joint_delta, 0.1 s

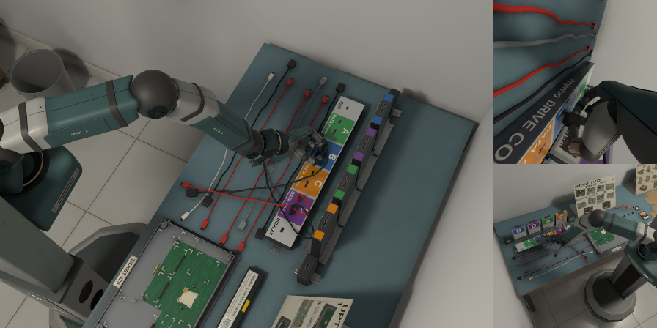R joints 53 78 77 -39 -74, 468 -593 51, -8 -86 -51, 100 -5 -6, 8, tips 14 30 107, 20 62 110, 6 45 62. Torso joints 768. Base. Camera -230 -755 1431, 39 23 -89, 38 -92 -7

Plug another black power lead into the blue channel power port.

R501505499484511492t502511495i501486492m500500500 B500500500
